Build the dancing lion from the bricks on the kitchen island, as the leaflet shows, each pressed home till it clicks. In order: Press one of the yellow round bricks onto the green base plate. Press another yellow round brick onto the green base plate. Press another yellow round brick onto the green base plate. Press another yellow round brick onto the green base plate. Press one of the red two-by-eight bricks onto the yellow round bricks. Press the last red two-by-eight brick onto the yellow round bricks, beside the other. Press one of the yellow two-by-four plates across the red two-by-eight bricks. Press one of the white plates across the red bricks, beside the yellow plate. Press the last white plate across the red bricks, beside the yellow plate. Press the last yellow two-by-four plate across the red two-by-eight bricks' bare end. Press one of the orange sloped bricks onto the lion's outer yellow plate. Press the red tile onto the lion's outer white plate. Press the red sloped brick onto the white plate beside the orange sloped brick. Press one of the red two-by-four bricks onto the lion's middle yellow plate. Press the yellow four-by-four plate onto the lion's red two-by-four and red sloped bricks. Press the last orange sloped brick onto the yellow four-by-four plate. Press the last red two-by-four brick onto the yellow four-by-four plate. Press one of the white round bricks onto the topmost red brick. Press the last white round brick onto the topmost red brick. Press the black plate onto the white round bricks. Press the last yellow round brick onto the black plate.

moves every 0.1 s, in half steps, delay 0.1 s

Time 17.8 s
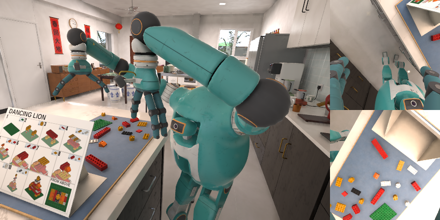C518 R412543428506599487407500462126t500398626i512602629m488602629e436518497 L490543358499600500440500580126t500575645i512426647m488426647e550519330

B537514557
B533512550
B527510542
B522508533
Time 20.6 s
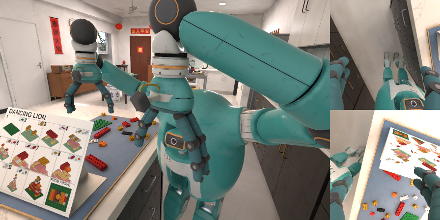C518 R441543389500600499400500496110t500432646i512559647m488559647e418511456 L503543323499600500422500563126t500575645i512426647m488426647e568519311

R508500506t500509500i500489500m500489500
R504500502500502500500t500508500i500489500m500489500
R500500500t500508500i500488500m500488500
Rt500509499i500488500m500488500
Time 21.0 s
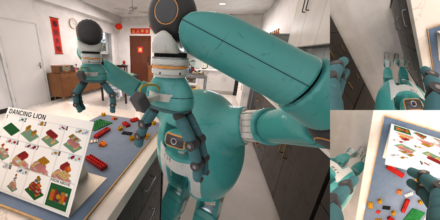C518 R444543391500600500400500501086t500444646i512546647m488546647e419511456 L503543323499600499422500563126t500575645i512426647m488426647e568519311

Rt500509499i500488500m500488500
Rt500510500i500495500m500495500 B498499499
Rt500510500i500495500m500495500 B490495493
Rt500510500i500496500m500496500 B478488483
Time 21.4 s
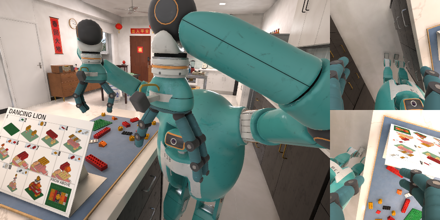C518 R444543391500600500400500501063t500454645i512534647m488534647e419511457 L503543323499600500422500563126t500575645i512426647m488426647e568519311

Rt500511500 B469483476
Rt500504499i500495499m500495499 B468482476
Rt500513497i500488497m500488497 B477487483
Rt500503500i500498500m500498500 B491495493
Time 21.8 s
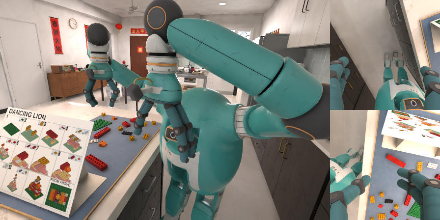C518 R444543411500600499400500507047t500466645i512530647m488530647e423511477 L499542340499600499426500567126t500575645i512426647m488426647e564519322

Ri500503501m500503501 B499500499
hold
B499499499
Ri500502500m500502500 B497498497
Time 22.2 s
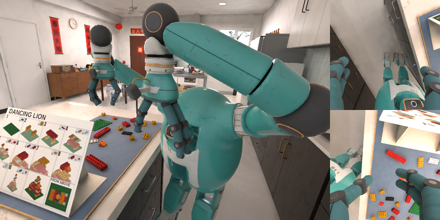C518 R444544413500600500400500508042t500469645i512528647m488528647e424511481 L498544341500600500427500568126t500575645i512426647m488426647e563519324

B496497497
B495497497
B495497496
B494497495
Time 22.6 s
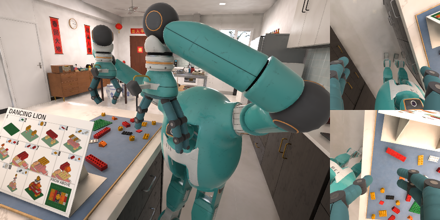C518 R444543417500600500400500509044t500469645i512530647m488530647e425511484 L498543344499600499427500569126t500575645i512426647m488426647e562519326

B493497495
B493496495
B492495494
B492495494
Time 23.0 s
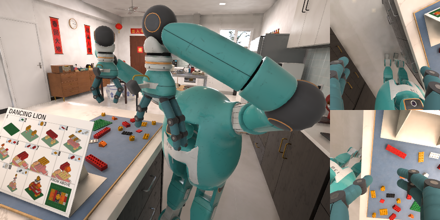C518 R445543421500600500401500510044t500469645i512530647m488530647e426511489 L497543348499600499429500570126t500575645i512426647m488426647e561519329

B492496494
B492495493
B491495493
R500500500 B491495493
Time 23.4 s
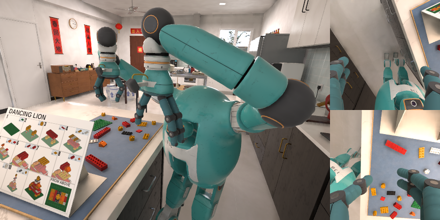C518 R445543427500600500401500512044t500469645i512530647m488530647e428511495 L496543353499600500430500571126t500575645i512426647m488426647e560519333

B490495493
B490495493
B491495493
B491495493
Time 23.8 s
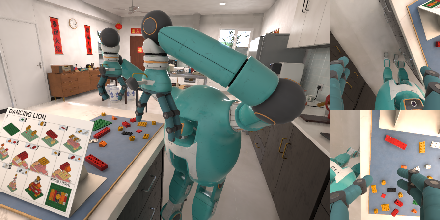C518 R446543434500600500401500515044t500469645i512530647m488530647e430511502 L496543359499600500431500573126t500575645i512426647m488426647e559519337

B491495493
B491495493
B492495493
B492495494
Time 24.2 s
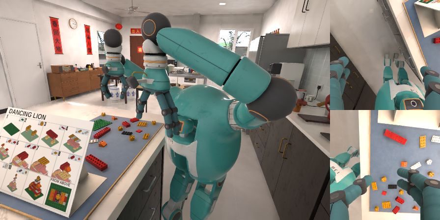C518 R447543440500600500401500517044t500469645i512530647m488530647e433511509 L495543364499600500433500574126t500575645i512426647m488426647e558519341

B492495494
B493496495
B493496495
B494497495
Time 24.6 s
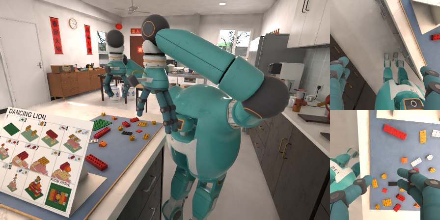C518 R448543446500600500402500518044t500469645i512530647m488530647e435511514 L494543369499600500434500575126t500575645i512426647m488426647e557519345

B495497496
B495497497
B496498497
B497498497
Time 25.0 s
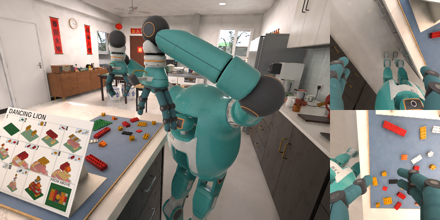C518 R449543450500600500402500520044t500469645i512530647m488530647e436511518 L494543372499600500435500576126t500575645i512426647m488426647e556519347

B498499498
B498499499
hold
hold
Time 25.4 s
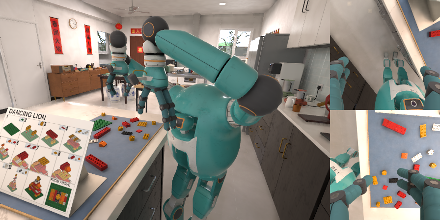C518 R449543452500600500402500520044t500469645i512530647m488530647e437511520 L494543374499600500436500577126t500575645i512426647m488426647e556519348

hold
hold
hold
hold
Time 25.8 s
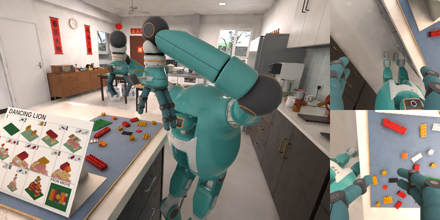C518 R449543452500600500402500520044t500469645i512530647m488530647e437511520 L494543374499600500436500577126t500575645i512426647m488426647e556519348

hold
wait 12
R500512500
R498526501
R497544500
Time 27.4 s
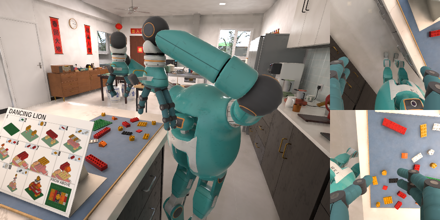C518 R449545452500600500402500520044t500469645i512530647m488530647e437511521 L494543374499600500436500577126t500575645i512426647m488426647e556519348

R497560500
R494580500
R493592501
R494598502e489530515
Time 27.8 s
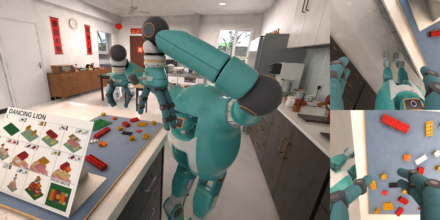C518 R448560452500600500402500521044t500469645i512530647m488530647e435516523 L494543374499600500436500577126t500575645i512426647m488426647e556519348

R496600501e489528512
R494598500499498498500e490528504
R493602501
R493596501
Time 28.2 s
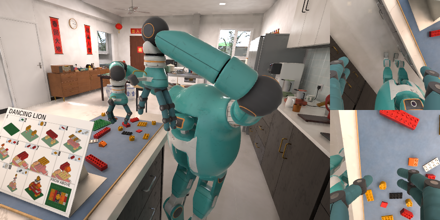C518 R447582452500600500402500520044t500469645i512530647m488530647e432523524 L494543374499600500436500577126t500575645i512426647m488426647e556519348

R496596501
R497584500
R497570500
R497548500
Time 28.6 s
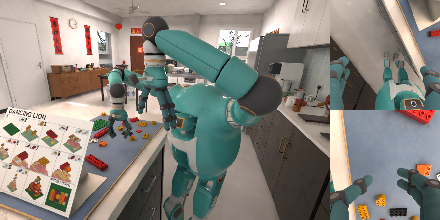C518 R446601452500600500402500520044t500469645i512530647m488530647e429531524 L494543374499600500436500577126t500575645i512426647m488426647e556519348

R498530501
R498514501
R500504500
hold
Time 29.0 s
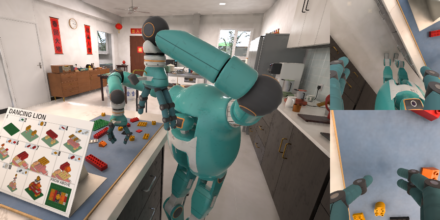C518 R445607452500600500402500520044t500469645i512530647m488530647e428534523 L494543374499600500436500577126t500575645i512426647m488426647e556519348

hold
R500500500 B499500499
B497499498
B495498497
B495498497
hold
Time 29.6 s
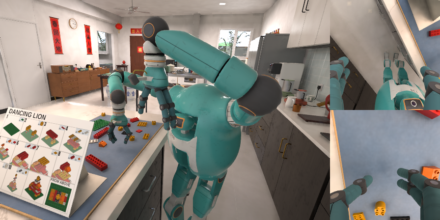C518 R446607453500600500402500521044t500469645i512530647m488530647e429534524 L494543375499600500436500577126t500575645i512426647m488426647e556519349

hold
B501500500
B504500502
B506501504
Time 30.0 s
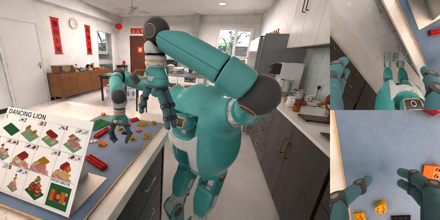C518 R446607454500600500402500521044t500469645i512530647m488530647e430534525 L494543375499600500436500577126t500575645i512426647m488426647e556519349

hold
hold
hold
hold
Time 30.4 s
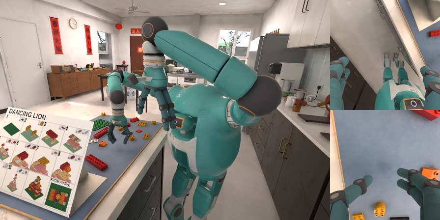C518 R445607452500600500402500520044t500469645i512530647m488530647e428534523 L494543374499600500436500577126t500575645i512426647m488426647e556519349

hold
hold
hold
hold
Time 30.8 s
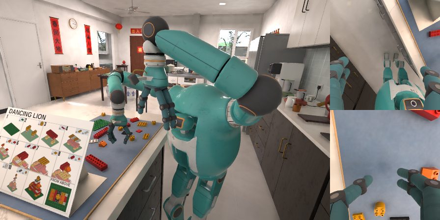C518 R445607452500600500402500520044t500469645i512530647m488530647e428534523 L494543374499600500436500577126t500575645i512426647m488426647e556519348

hold
hold
hold
hold
hold
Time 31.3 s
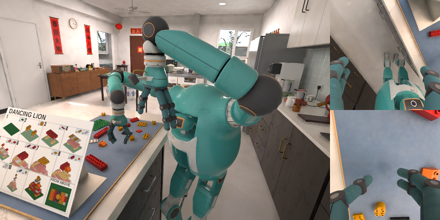C518 R445607452500600500402500520044t500469645i512530647m488530647e428534523 L494543374499600500436500577126t500575645i512426647m488426647e556519348

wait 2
B497503500
B490509500
B485515500
B484515500
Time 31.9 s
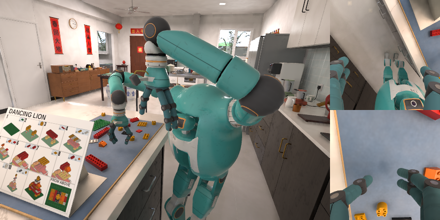C518 R448608452501600500402501520044t500469645i512530647m488530647e431534523 L496543374500600500436500577126t500575645i512426647m488426647e558519348

B490509500
B492499496
B486489486
B476482475
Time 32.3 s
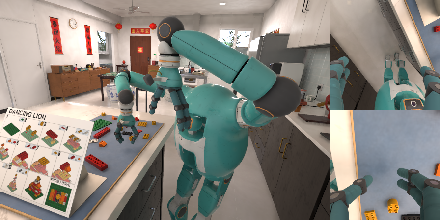C518 R454607453500600500402500521044t500469645i512530647m488530647e437534524 L502543374499600500437499577126t500575645i512426647m488426647e564519349

B470479470
B472481473
B481488483
hold
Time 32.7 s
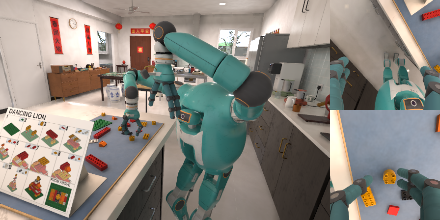C518 R458607478500600499404500529044t500469645i512530647m488530647e446534547 L500542396499600499443500582126t500575645i512426647m488426647e558519362

hold
hold
hold
hold
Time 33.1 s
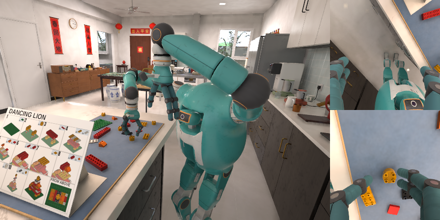C518 R458607477500600500404500529044t500469645i512530647m488530647e447534550 L499543394499600500443500582126t500575645i512426647m488426647e558519364

hold
hold
hold
hold
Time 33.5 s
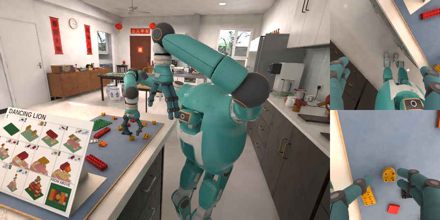C518 R458607477500600500404500529044t500469645i512530647m488530647e447534550 L499543395499600500443500582126t500575645i512426647m488426647e558519364

hold
R498500504
R498500507
R497500508
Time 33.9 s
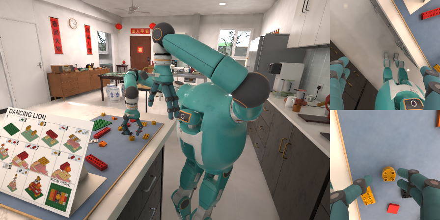C518 R458607478500600500404500529044t500469645i512530647m488530647e447534550 L499543395499600500443500582126t500575645i512426647m488426647e558519364

R497500508
R498500510
R499500508
R498500504
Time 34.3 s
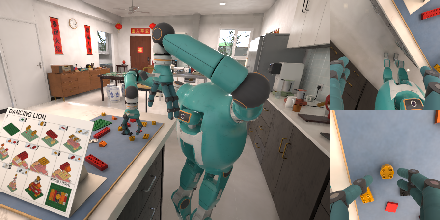C518 R457607480500600500404500529044t500469645i512530647m488530647e448534552 L499543395499600500443500582126t500575645i512426647m488426647e558519364

hold
hold
hold
R500506500500502500500
R500512500
